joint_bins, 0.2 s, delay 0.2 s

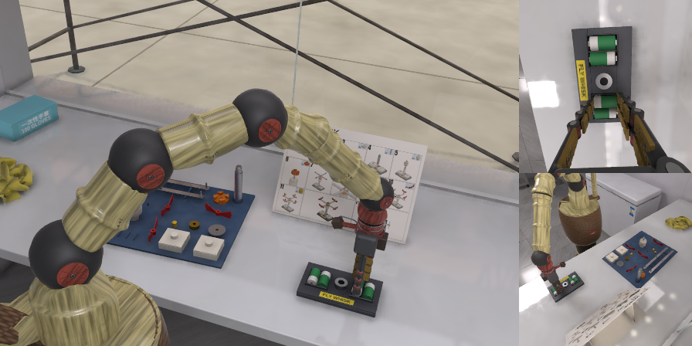R joints 42 42 26 66 0 45 45, 549 -474 57, 0 0 -100, 100 4 0, 48. Torso joints 261. Base. Camera -560 -587 1094, 78 29 -55, 37 -93 4

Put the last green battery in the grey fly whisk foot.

128 128 128 128 128 128 128 77 128 128 128 128
